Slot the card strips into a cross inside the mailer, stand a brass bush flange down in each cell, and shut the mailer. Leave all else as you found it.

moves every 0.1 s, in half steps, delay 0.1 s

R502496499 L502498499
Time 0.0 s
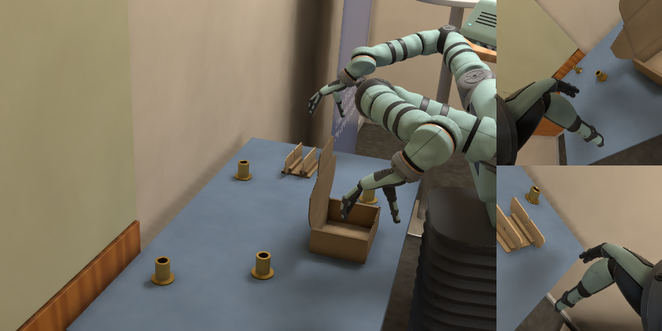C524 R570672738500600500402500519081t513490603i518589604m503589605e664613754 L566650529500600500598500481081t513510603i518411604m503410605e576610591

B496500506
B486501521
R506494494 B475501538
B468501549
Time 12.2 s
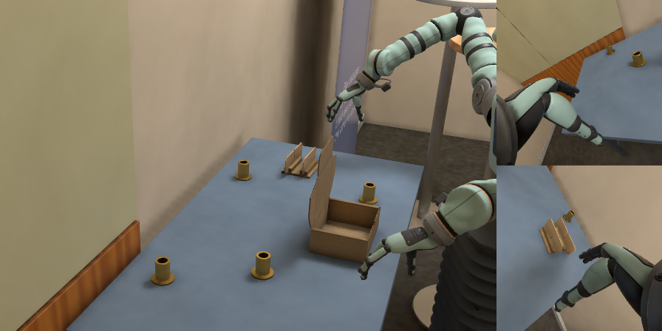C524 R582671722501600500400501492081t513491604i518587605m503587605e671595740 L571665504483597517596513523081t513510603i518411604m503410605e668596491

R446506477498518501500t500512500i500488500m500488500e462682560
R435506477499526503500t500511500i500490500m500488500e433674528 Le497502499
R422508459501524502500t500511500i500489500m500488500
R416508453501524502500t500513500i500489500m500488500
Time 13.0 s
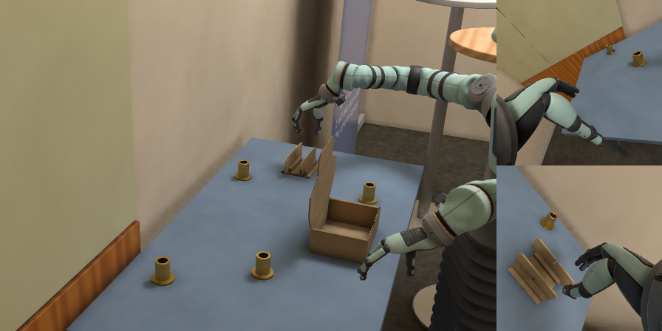C524 R551676707501600500404501527041t513512605i518566605m503566605e639642741 L571665504483597517596513523081t513510603i518411604m503410605e668596491

R457520476501520502500t500505500i500495500m500496500
R477524488501514502500t500503500i500499500m500499500
R491524496501510502500t500502500i500499500m500499500
R499514498i500499500
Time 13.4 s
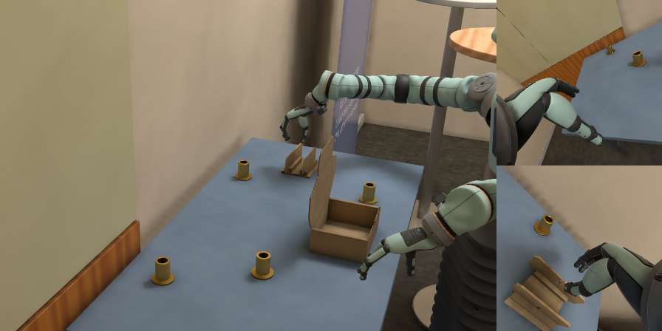C524 R542681702501600499408501539032t513517605i518562605m503561605e627647733 L571665504483597517596513523081t513510603i518411604m503410605e668596491

R503502501t500501500
hold
hold
R504510500t500503500i500497500m500497500
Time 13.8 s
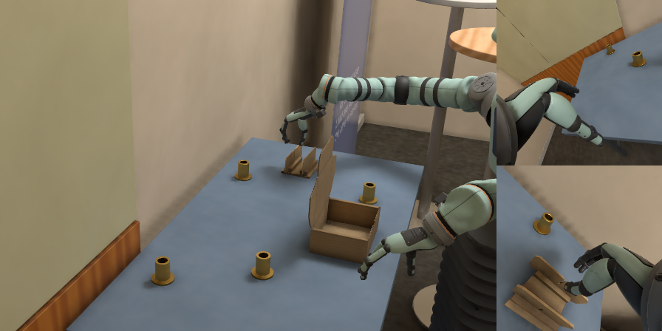C524 R542682702500600500409500541031t513517605i518561605m503561605e627648732 L571665504483597517596513523081t513510603i518411604m503410605e668596491

R505524502t500506500i500495500m500495500
R505530502i500495500m500495500
R504532500t500506500i500495500m500495500
R503528501t500505500i500495500m500495500
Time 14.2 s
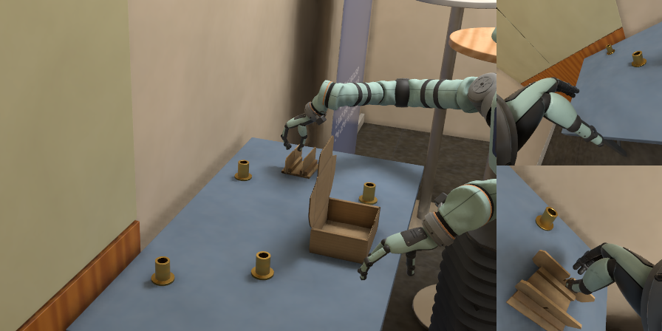C524 R542688702500600500409500541021t513523605i518556605m504556605e628651732 L571665504483597518596513523081t513510603i518411604m503410605e668596491

R503520501t500505500i500495500m500495500
R503508501t500506500i500494500m500495500
Rt500506500i500494500m500495500
Rt500506500i500494500m500495500
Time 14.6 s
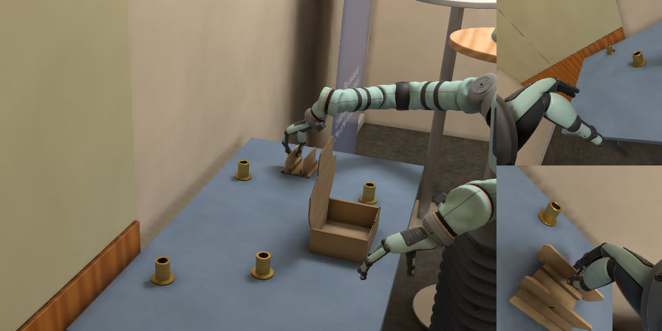C524 R543692702500600500409500541008t513529605i518550606m504550605e628653732 L571665504483597518596513523081t513510603i518411604m503410605e668596491

Rt500506500i500494500m500494500
Rt499505500i500495500m500494500
Rt500503498i500498498m500500499
Rt500503498i500499499
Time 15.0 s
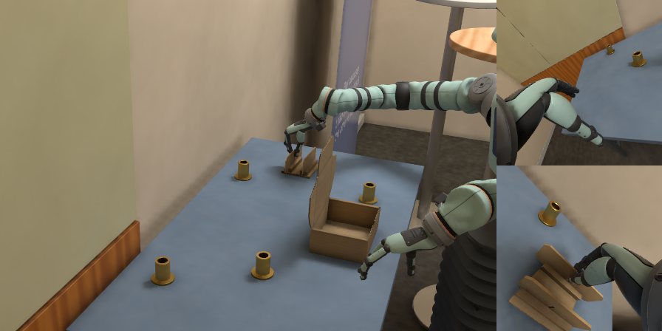C524 R543692702500600500409500541000t513532606i518545606m503545606e628653732 L571665504483597518596513523081t513510603i518411604m503410605e668596491

R501496502
R501480502
R502460499
R503442498
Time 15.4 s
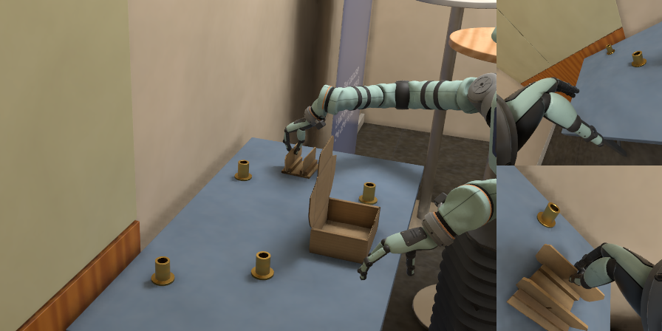C524 R542689702500600500409500541001t513533604i518546606m503547605e628652732 L571665504483597517596513523081t513510603i518411604m503410605e668596491

R506430494500498500500
R519426476
R534434454
R544458432500498500500
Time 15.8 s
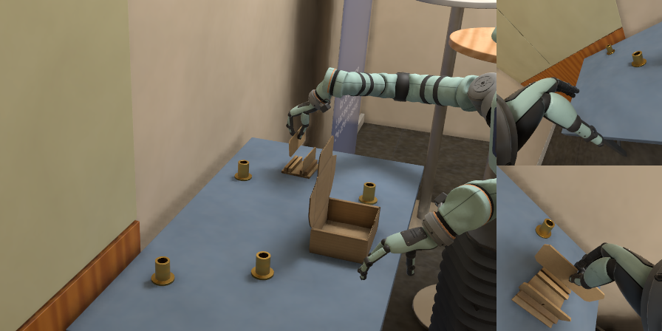C524 R545675698500600500408500540001t513533604i518546606m503547605e627646733 L571665504483597517596513523081t513510603i518411604m503410605e668596491

R553482418
R557494413
R557498413499498498500
R557500413
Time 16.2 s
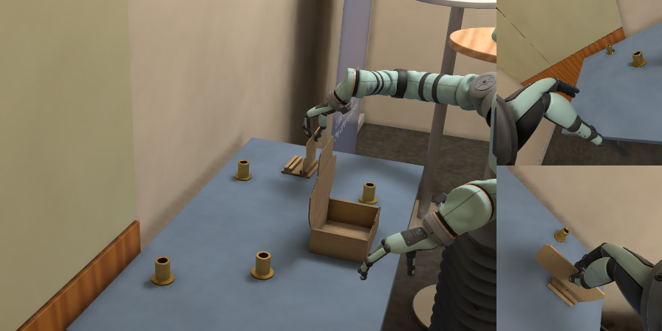C524 R556671681499600500408499539001t513533604i518546606m503547605e624643731 L571665504483597517596513523081t513510603i518411604m503410605e668596491

R559498412
R559498412499498498500
R557498413
R556498412499498498500
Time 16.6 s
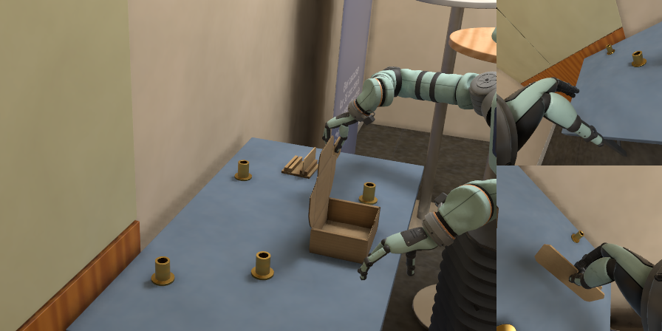C524 R569671662499600500407499538001t513533604i518546606m503547605e617640724 L571665504483597517596513523081t513510603i518411604m503410605e668596491

R550498408
R537498406499498498500
R525498401e454448409
R507498402499498498500e461452405
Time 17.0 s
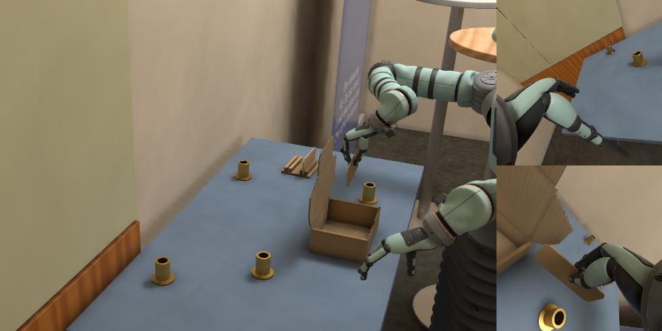C524 R578672641500600500407500537001t513533604i518546606m503547605e606632710 L571665504483597517596513523081t513510603i518411604m503410605e668596491

R491496402e468480401
R479498404e475504406
R471498406498498501500e483516407
R467498408e489522410
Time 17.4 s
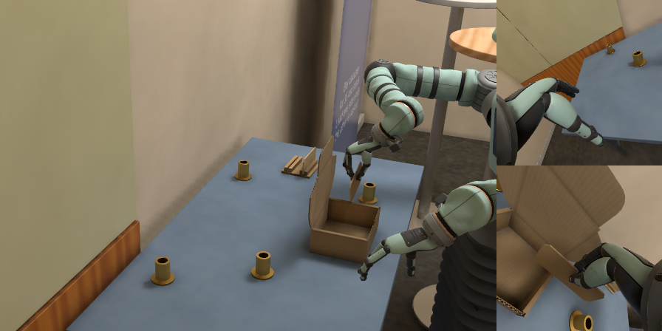C524 R575672619500600501407500536001t513533604i518546606m503547605e599625688 L571665503483597518596513523081t513510603i518411604m503410605e668596491

R468498413498496501500e495526413
R472498424e501524424
R479502438e504522438
R489512463e505526460
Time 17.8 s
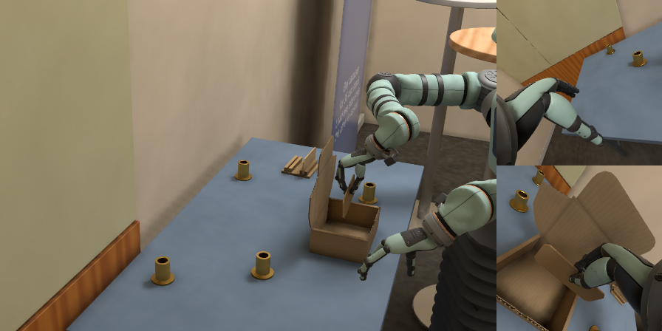C524 R568672600501600501406500535001t513533604i518546606m503547605e598628668 L571665503483597518596513523081t513510603i518411604m503410605e668595492

R494518485
R497512499
R501504502
hold
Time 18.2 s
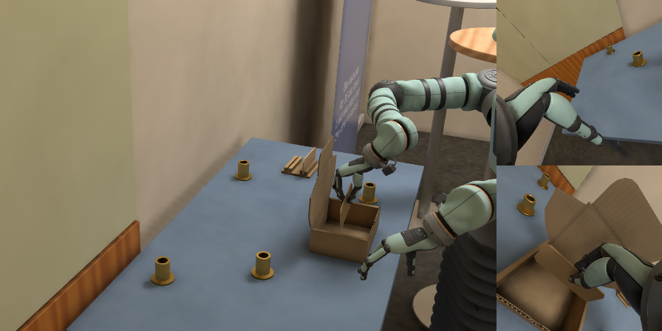C524 R566675597500600501406500534001t513533604i518546606m503547605e598632663 L571665504483597518596513523081t513510603i518411604m503410605e668596491

hold
R505504502499500507500
R508514502498502513500
R509530504498504513500
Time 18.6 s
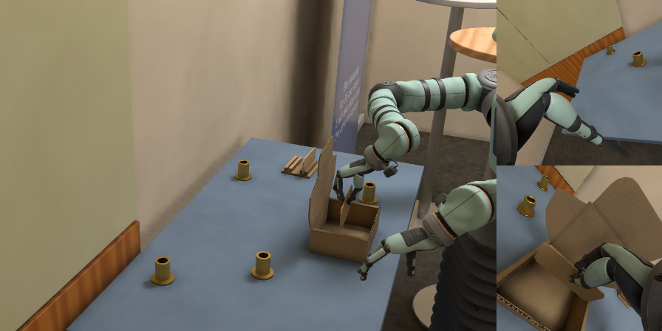C524 R567677596497600500406497535001t513533604i518546606m503547605e598633663 L571665503483597518596513523081t513510603i518411604m503410605e668596491

R509544504500502512500
R505552502501502506500
R503550501
R503538501
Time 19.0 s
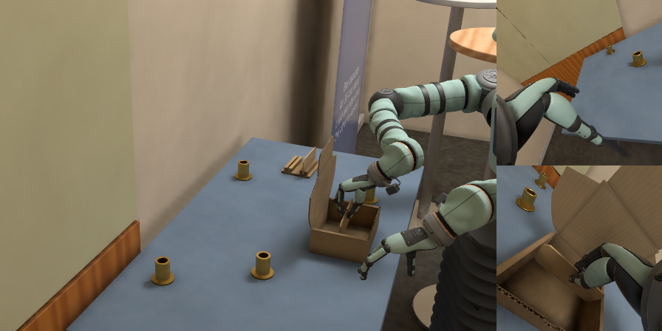C524 R568687596490600500407491536001t513533604i518546606m503547605e599638663 L571665504483597518596513523081t513510603i518411604m503410605e668596491

R504526503
R502516503
R502510503
hold
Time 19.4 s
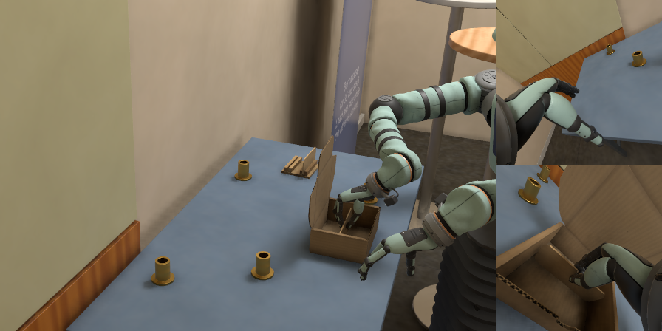C524 R568693597490600500407491536001t513533604i518546606m503547605e600643662 L571665504483597518596513523081t513510603i518411604m503410605e668596491

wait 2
Rt500501500
Rt501500500i500499500
Rt500499500i500501500m500501500
Rt500498500i500502500m500502500
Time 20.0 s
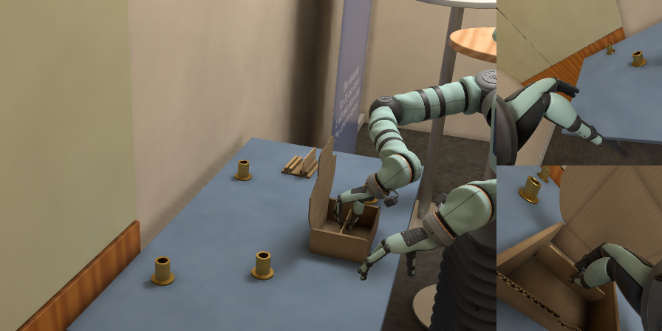C524 R568693597490600500407491536001t513533605i518546606m503547605e600643662 L571665504483597518596513523081t513510603i518411604m503410605e668596491

Rt500498500i500503500m500503500
Rt500497500i500504500m500504500
Rt500494500i500507500m500506500
Rm500504500
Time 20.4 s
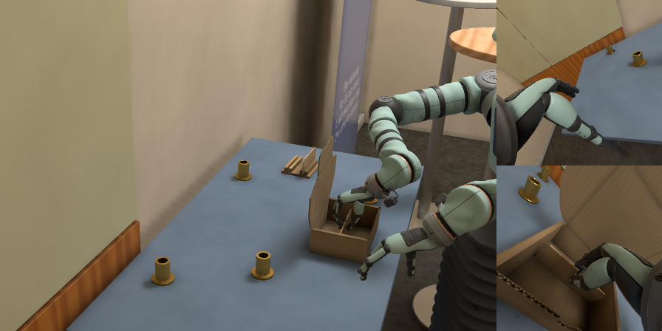C524 R568694597490600500407491536008t513530605i518549606m503550605e600643662 L571665504483597518596513523081t513510603i518411604m503410605e668596491

hold
Ri500501499
hold
hold
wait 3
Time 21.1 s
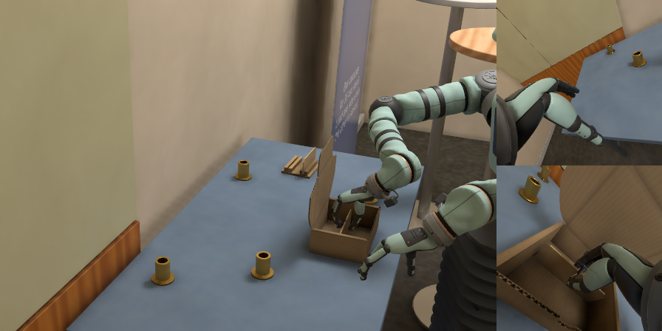C524 R568694597490600500407491536016t513525605i518554605m503554605e600643662 L571665504483597518596513523081t513510603i518411604m503410605e668596491

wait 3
R502480503t500494500i500506500m500506500 L492500514497504499500t500495501i500505501m500506500
R503462505t500493500i500507500m500507500 L481504527494510501500t500489501i500511501m500511500
R503448505t500494500 L471504530492512502500t500489501i500512501m500512500e490654444
R505440509 L465504536492514502500t500488500i500511500m500512500e470664459
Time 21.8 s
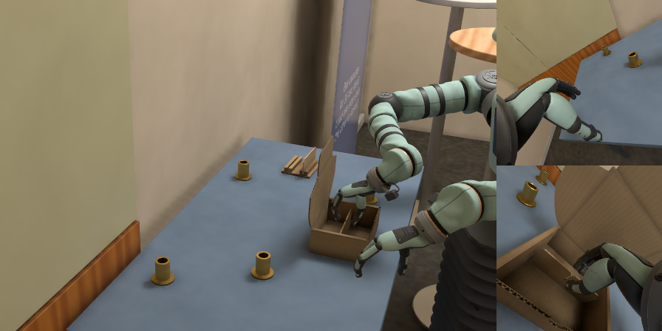C524 R568688597490600500407491536026t513520605i518559605m503559605e599641663 L568666507484597515597513518071t513503605i518420606m503418605e667604487

R514442533499500498500 L451510552490518503500t500492500i500506500
R523450565501502497500 L442512564487522505500t500493500i500504500m500502500
R530470586501502497500 L437512572484526504500t500499500i500500499m500501500
R535488595500502496500 L435512573484526504500t500497500i500504500m500504500
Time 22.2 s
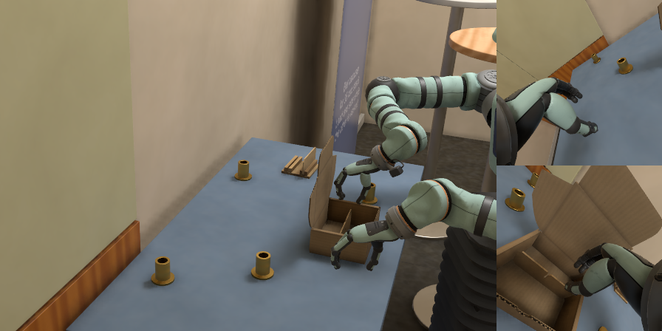C524 R571677606491600500407492537030t513518605i518561605m503560605e598632671 L556669518484598510599516502053t513493605i518428606m504427605e656634483

R536496597e508490585 L437514572484526504500t500488499i500507500m500505500
R535498595503502496500e514496586 L437514567484526504500t499500500i500501500m500501500
R528498596503502496500e520498590 L436514565485524506500t500501500i500501500m500501500
R519500599502502495500e529504594 L436516565485524506500i500499500
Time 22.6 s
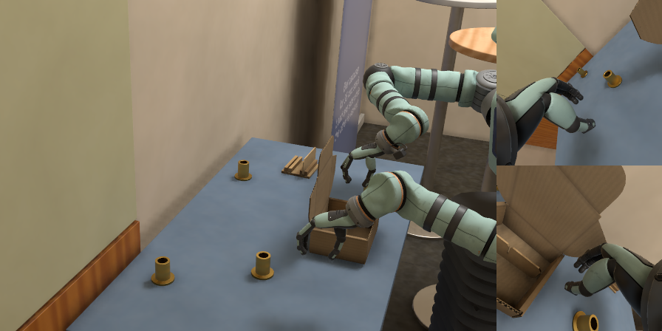C524 R578677627492600499407493537030t513518605i518561605m503561605e599628690 L541672533483599502597517480045t513488605i518432605m504430605e637646492

R503500601e538514598 L437516567485526506500
R490498602501502497500e546522596 L437516567485526506500
R476498596501502497500 L437516564486524503500
R462498592501502497500 L442514560487522505500
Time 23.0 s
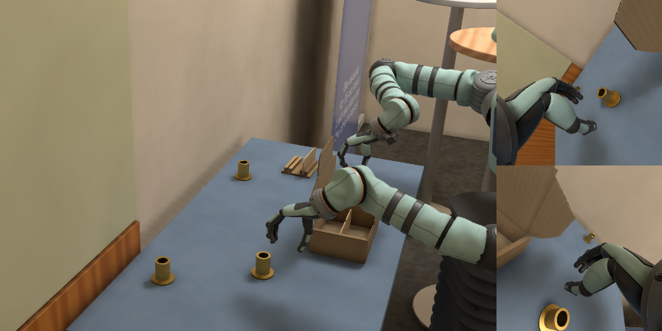C524 R577677649495600499408496538030t513518605i518561605m503561605e607630712 L526677548480598494590516460046t513490605i518431605m504431605e622651505

R454498590501502497500 L451518548487520505500
R452498586 L464524534489518504500
R451498585502500499500 L480526518493514504500
R453496584501500497500 L495528503495510503500
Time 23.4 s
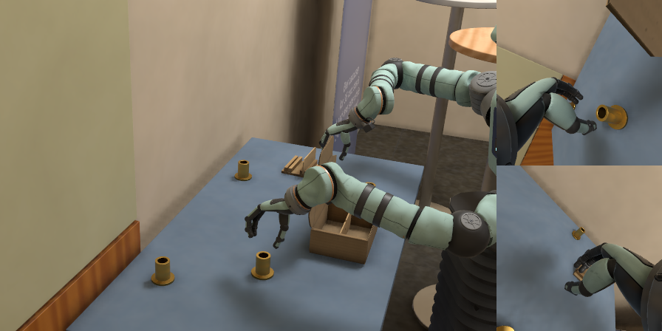C524 R566677668497600500408498539030t513518605i518561605m503561605e618634727 L516681558477597489582514445046t513490605i518431605m504431605e611652519

R453496581 L501518497
R454498578500502500500 L503504498499502503500
R461504570 L503498498
R469510556500502500500
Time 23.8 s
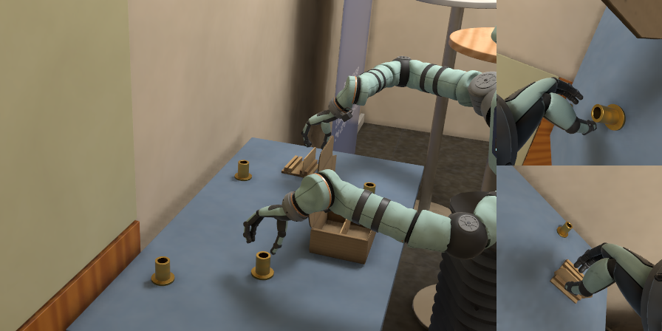C524 R555677686499600499408500540030t513518605i518561605m503561605e626634734 L515685558475596488580514442046t513490605i518431605m504431605e611654520

R482518533
R493524513
R501518502
hold
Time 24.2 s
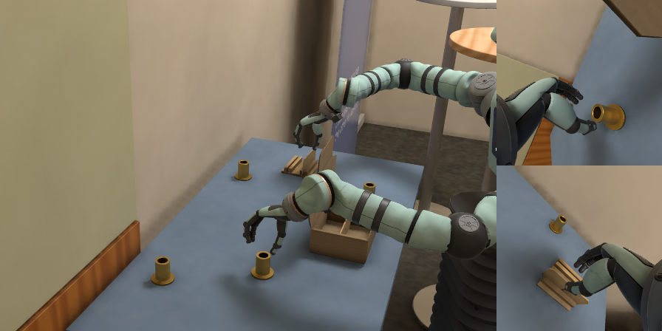C524 R552682693500600499408500540030t513518605i518561605m503561605e628636735 L515685558475596488580514442046t513490605i518431605m504431605e611654520

hold
hold
hold
R501496497
R503496496
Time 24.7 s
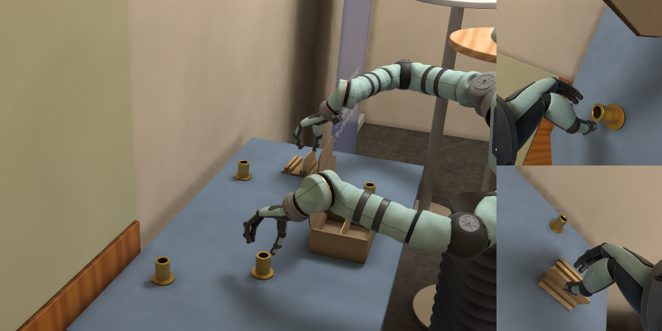C524 R552682692499600500408500540030t513518605i518561605m503561605e628637735 L515685558475596488580514442046t513490605i518431605m504431605e611654520

hold
hold
R503510496t500503500m500499500 L505508502
R503522496502500499500t500506500i500496500m500495500 L505522502
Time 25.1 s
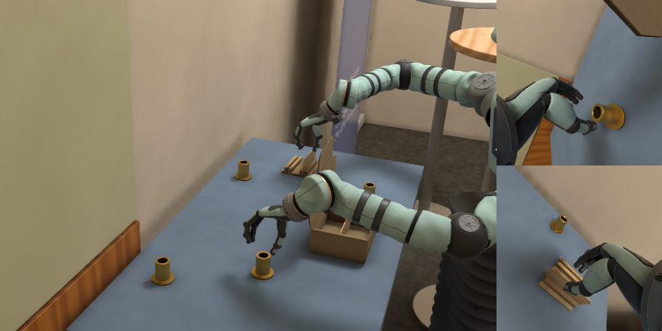C524 R552683692499600500408500540030t513518605i518561605m503560605e628637735 L515685558475596488580514442046t513490605i518431605m504431605e611654520

R502530499 L504530500
R502532499t500505500m500495500 L503528498
R503526498t500504500i500497500m500495500 L504524500
R504518500t500504500i500497500m500495500 L503518501
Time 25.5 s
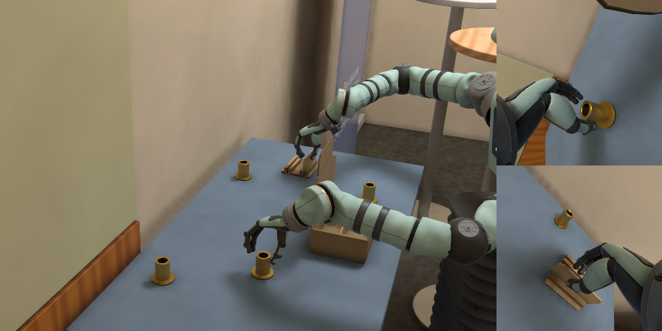C524 R552690691500600500408500540019t513525605i518557605m503555605e628640734 L516692558475596488580514442046t513490605i518431605m504431605e612657521

R503508501t500504500i500496500m500495500 L503508501
Rt500505500i500496500m500495500
Rt500505500i500496500m500495500
Rt500505500i500496500m500495500
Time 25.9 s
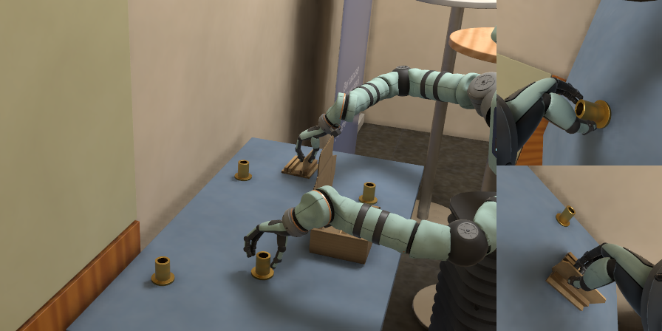C524 R552692692500600500408500540008t513530605i518552605m503549605e628642734 L516694558475596488580514442046t513490605i518431605m504431605e612658521

Rt500505500i500496500m500495500
Rt500505500i500496500m500495500
Rt500500499i500496500m500500499
R502494499t500500499i500496500m500500499
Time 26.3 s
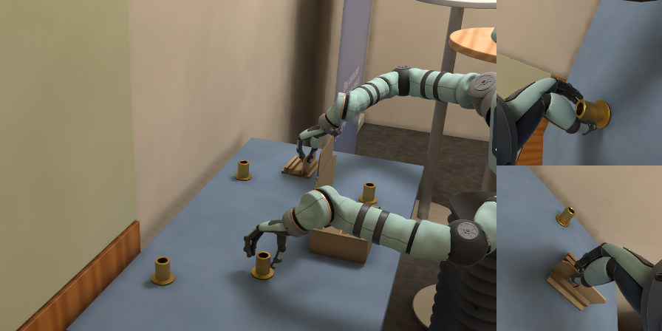C524 R552692692500600500408500540001t513533605i518548605m503545606e628642734 L516694558475596488580514442046t513490605i518431605m504431605e612658521

R502480499i500496500
R502460499500498500500t500502499
R503442498500490500500t500504499i499500499m500498499
R506432494500482500500
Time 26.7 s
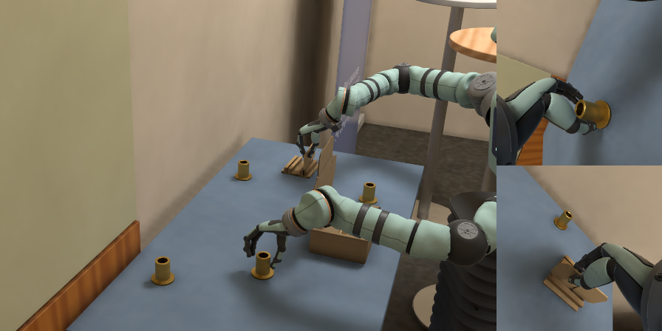C524 R552686691500600500408500539001t513532605i518545606m503546606e628640735 L516694558475596488580514442046t513490605i518431605m504431605e612658521

R511432483500474500500
R518440467500466500500m500499500
R527456446500464500500
R535476428499464498500
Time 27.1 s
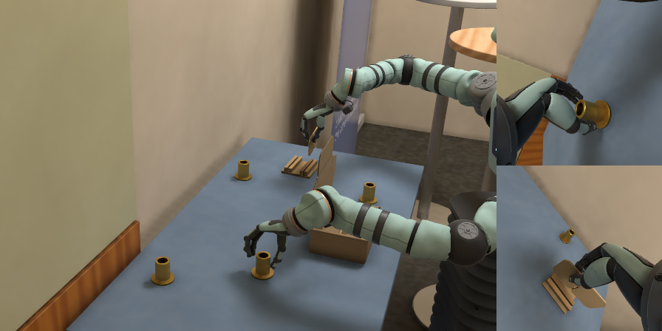C524 R555673686499600500402499518000t513533604i517547605m503545605e630633737 L516694558475596488580514442046t513490605i518431605m504431605e612658521

R538490417499462498500
R542496410499462498500
R544496409500464500500
R546496410498464501500
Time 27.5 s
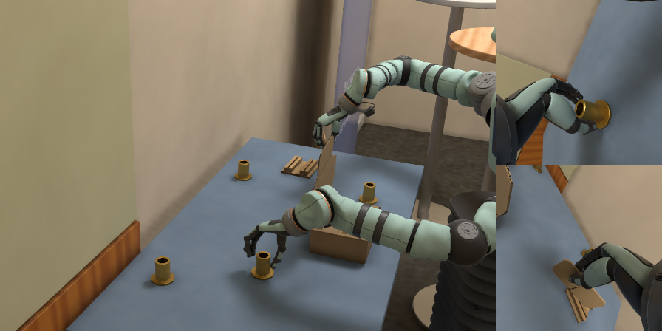C524 R563671668500600501401500489000t513533604i517547605m503545606e627634734 L516694558475596488580514442046t513490605i518431605m504431605e612658521

R546498410497462499500
R544498409499462498500
R544498409500462500500
R545498409500462500500
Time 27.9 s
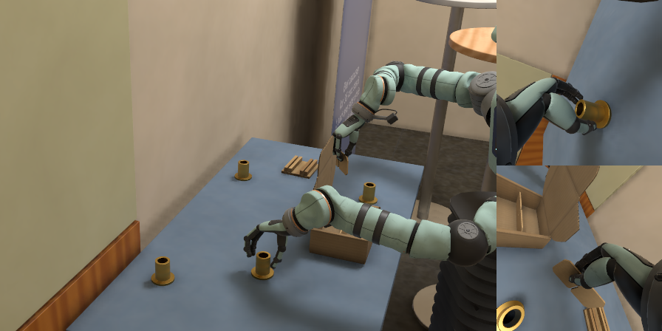C524 R573671648500600501408500462000t513533604i517547605m503545606e620636728 L516694558475596488580514442046t513490605i518431605m504431605e612658521

R544496409499464498500
R543496412497464499500
R538496412498462501500
R528498414500462500500
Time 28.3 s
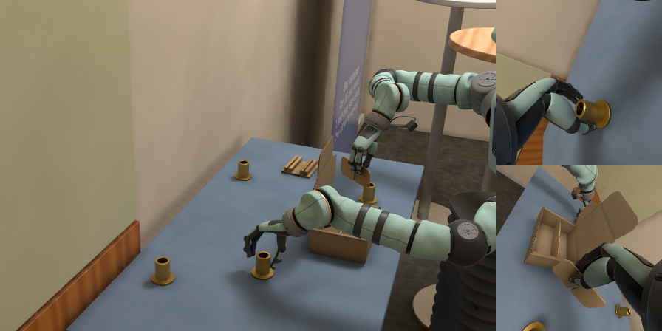C524 R582671628500600500422500437000t513533604i517547605m503545606e611639717 L516694558475596488580514442046t513490605i518431605m504431605e612658521

R509498413499464498500
R490498416497464499500e471528427
R471498420498464501500
R458500425498464501500
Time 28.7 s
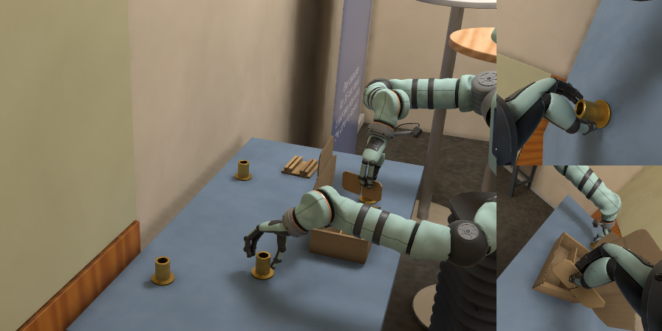C524 R582672609500600501443501418000t513533604i517547605m503545606e604642702 L516694558475596488580514442046t513490605i518431605m504431605e612658521

R457502435498470501500 L503496501
R464504451498476501500
R478512473498480501500
R491518491497486502500
